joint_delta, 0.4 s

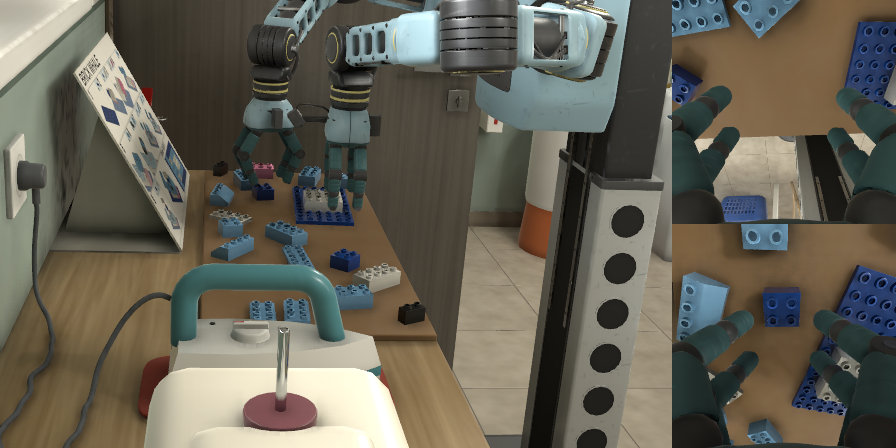R joints 102 18 -117 88 -77 69 51, 482 -54 59, -1 -1 -100, -97 -24 1, 43, tips 19 -30 131, 19 30 131, -19 30 131, -19 -30 131. L joints 100 50 -108 125 -90 78 -18, 378 149 89, 0 -1 -100, -4 -100 1, 76, tips 18 46 131, 19 -46 131, -19 -46 131, -19 46 131. Torso joints 657. Base. Camera 583 1559 506, -13 -94 -31, -99 12 6

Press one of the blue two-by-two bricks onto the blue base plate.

R497495501496498496503500t500500500i500500500m500500500r500500500 L502640481536478514895499t500500500i500500500m500500500r500500500 B500500500
